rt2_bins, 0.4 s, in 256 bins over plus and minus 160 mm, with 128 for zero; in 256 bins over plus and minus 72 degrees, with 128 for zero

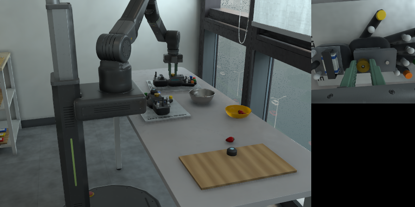R 487 459 85, 0 1 -100, 99 -11 0, 24. Base. Camera -165 -1411 637, 26 90 -35, 96 -28 0

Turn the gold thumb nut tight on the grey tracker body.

0 128 128 128 128 128 128 134 128 128 128
